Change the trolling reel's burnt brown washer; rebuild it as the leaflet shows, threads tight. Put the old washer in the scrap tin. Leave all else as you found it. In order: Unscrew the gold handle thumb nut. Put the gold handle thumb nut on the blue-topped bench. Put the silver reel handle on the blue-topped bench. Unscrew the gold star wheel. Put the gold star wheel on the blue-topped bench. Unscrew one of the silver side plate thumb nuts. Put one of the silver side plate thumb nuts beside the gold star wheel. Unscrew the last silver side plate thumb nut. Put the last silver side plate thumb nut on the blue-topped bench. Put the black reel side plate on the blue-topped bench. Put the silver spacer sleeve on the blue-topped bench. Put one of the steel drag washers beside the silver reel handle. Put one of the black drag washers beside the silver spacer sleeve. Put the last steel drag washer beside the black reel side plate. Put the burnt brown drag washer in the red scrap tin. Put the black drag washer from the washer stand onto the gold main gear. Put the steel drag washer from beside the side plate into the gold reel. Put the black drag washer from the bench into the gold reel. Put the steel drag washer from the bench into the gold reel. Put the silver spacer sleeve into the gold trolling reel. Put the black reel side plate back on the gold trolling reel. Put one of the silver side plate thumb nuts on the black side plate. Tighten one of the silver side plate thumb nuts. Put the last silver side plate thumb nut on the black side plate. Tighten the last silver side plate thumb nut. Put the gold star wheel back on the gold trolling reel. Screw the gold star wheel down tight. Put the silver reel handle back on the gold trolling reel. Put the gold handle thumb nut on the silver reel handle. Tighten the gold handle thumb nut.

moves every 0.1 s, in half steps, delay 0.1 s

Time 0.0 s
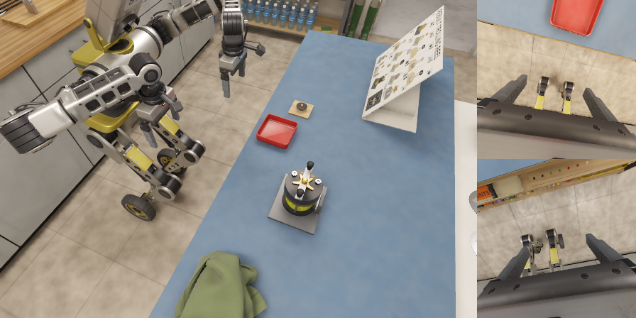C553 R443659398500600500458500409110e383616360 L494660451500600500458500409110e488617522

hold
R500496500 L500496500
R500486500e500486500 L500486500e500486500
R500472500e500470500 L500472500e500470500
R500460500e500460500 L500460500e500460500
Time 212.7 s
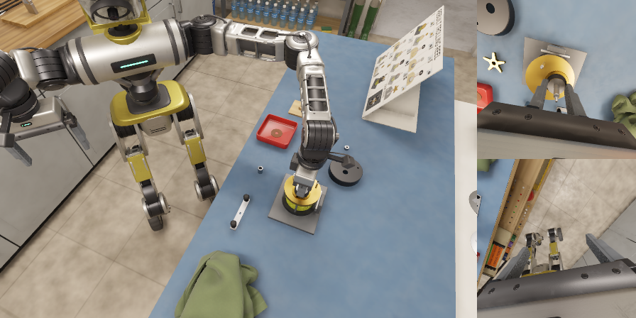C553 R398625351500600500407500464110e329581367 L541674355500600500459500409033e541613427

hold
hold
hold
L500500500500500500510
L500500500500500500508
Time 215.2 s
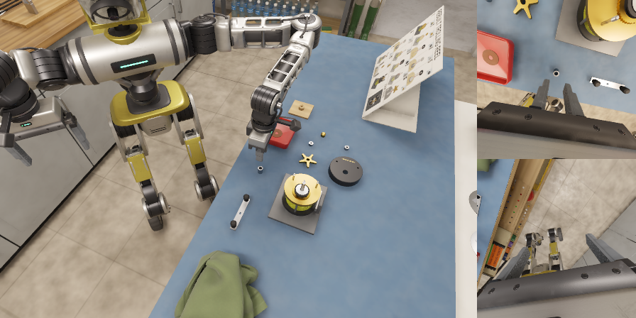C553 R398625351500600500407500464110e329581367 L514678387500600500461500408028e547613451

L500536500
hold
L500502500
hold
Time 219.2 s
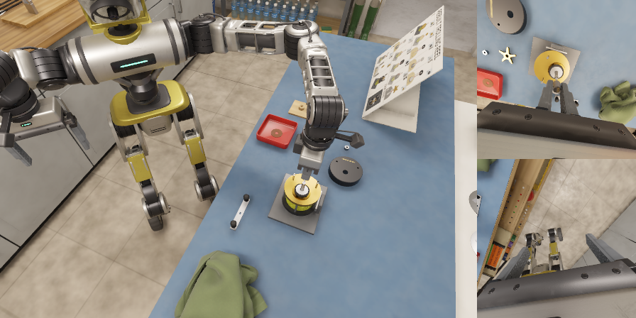C553 R398625351500600500407500464110e329581367 L541656355500600500463500407015e540606427

hold
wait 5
L500510500
L500518500
L500522500
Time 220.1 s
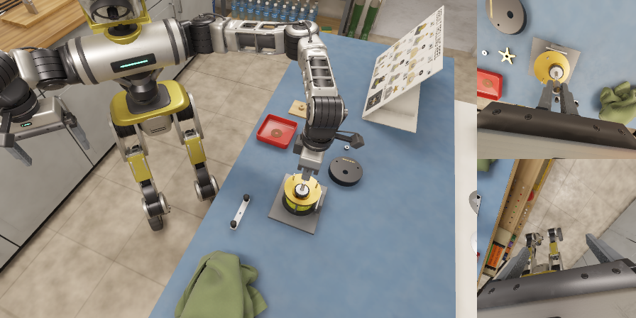C553 R398625351500600500407500464110e329581367 L541657355500600500463500407015e540606427

L500520500
L500518500
L498518500
L498516500
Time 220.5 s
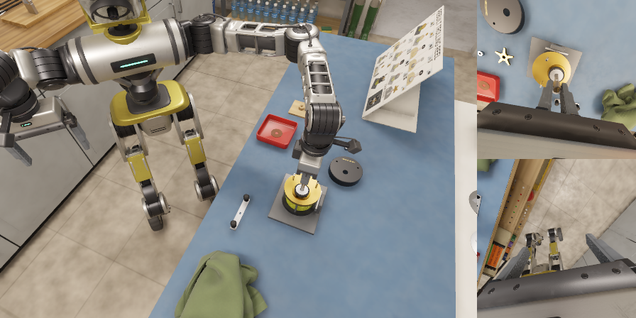C553 R398625351500600500407500464110e329581367 L541661355500600500463500407015e541608428

L500516500
L500520500
L500526500
L500528500
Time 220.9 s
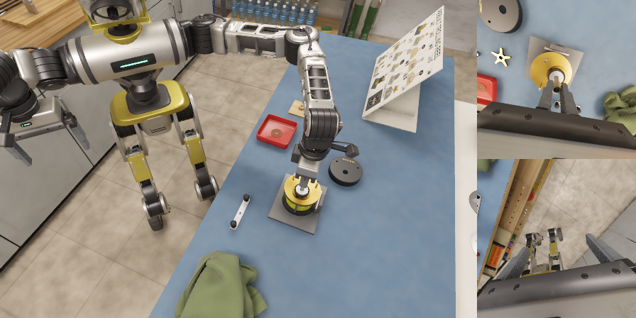C553 R398625351500600500407500464110e329581367 L541666355500600500463500407015e541610428

L500528500
L500524500
L500516500
hold
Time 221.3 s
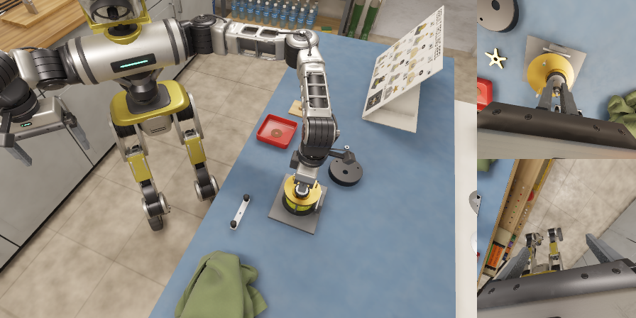C553 R398625351500600500407500464110e329581367 L541672355500600500463500407015e541612427

L500502500
hold
hold
L500500500500500500513
hold
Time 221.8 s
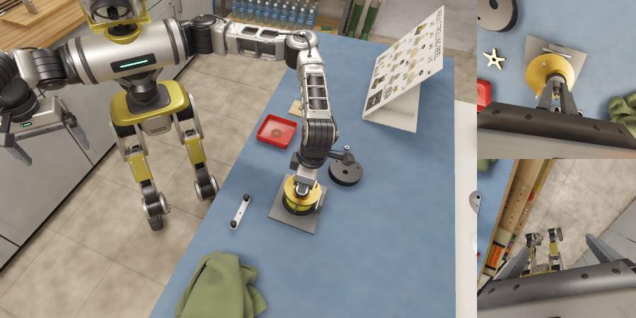C553 R398625351500600500407500464110e329581367 L541672355500600500463500407015e541613427

hold
hold
L500490500
L500470500
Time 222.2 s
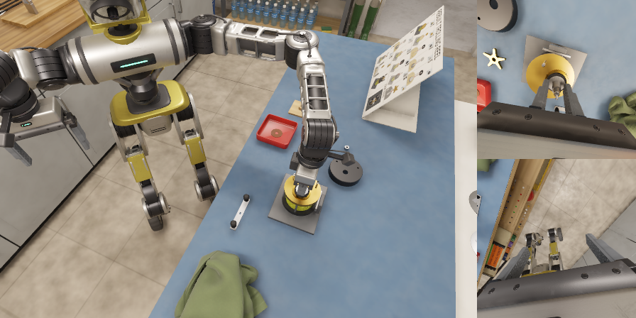C553 R398625351500600500407500464110e329581367 L541672355500600500463500407028e541612427

L500450500e498476500
L500442500e496470498
L506440503500500500540
L517442512502500500540
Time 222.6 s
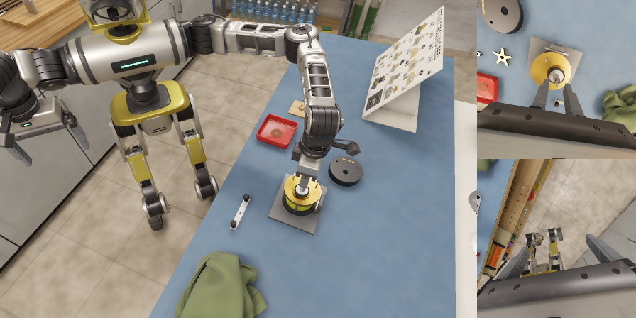C553 R398625351500600500407500464110e329582367 L541660355500600499463500407046e541607428

L538456528502502500540
L562480544500502500540
L580496553500500500537
L581500558500502500500
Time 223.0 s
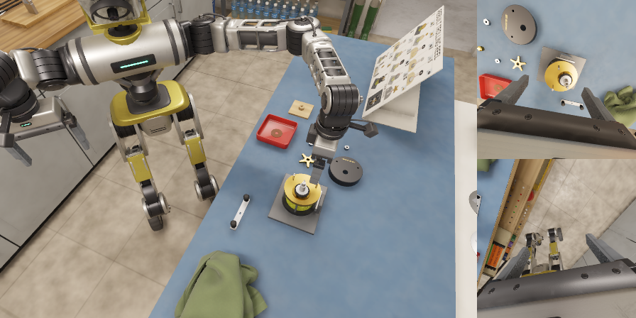C553 R398625351500600500407500464110e329581367 L551654363500600500462500407110e542606433

L581502558
L581502556e509500537
L579514555
L576530553500502500500
